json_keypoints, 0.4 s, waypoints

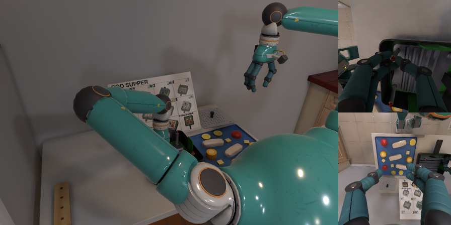R 320 -188 359, 0 0 -100, 0 100 0, 50, tips 0 -34 146, 12 33 147, -12 33 147. L 399 170 78, -17 12 -98, 98 -7 -18, 0, tips 0 9 143, 12 -13 147, -12 4 141. Base. Camera -214 461 712, 75 -40 -52, -47 -88 0
{"right": {"points": [319.6, -188.5, 479.3, 319.7, -223.2, 359.2, 319.8, -153.4, 359.3], "thumb": [0.0, -34.2, 145.7], "index": [11.5, 32.8, 146.8], "middle": [-11.5, 32.8, 146.8]}, "left": {"points": [420.4, 156.5, 195.3, 409.3, 169.6, 76.2, 389.6, 171.1, 79.8], "thumb": [0.0, 8.6, 143.3], "index": [11.5, -12.5, 146.8], "middle": [-11.5, 4.2, 140.7]}, "base": [0.0, 0.0, 0.000]}

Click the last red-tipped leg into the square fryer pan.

{"right": {"points": [320.2, -188.0, 479.3, 320.3, -223.2, 359.3, 320.3, -152.5, 359.4], "thumb": [0.0, -34.0, 145.7], "index": [11.5, 33.4, 146.8], "middle": [-11.5, 33.4, 146.8]}, "left": {"points": [420.6, 158.0, 186.3, 409.2, 170.6, 67.0, 389.6, 172.1, 70.7], "thumb": [0.0, -16.1, 128.2], "index": [11.5, 13.8, 133.5], "middle": [-11.5, 13.9, 135.1]}, "base": [-0.3, 0.0, 0.000]}
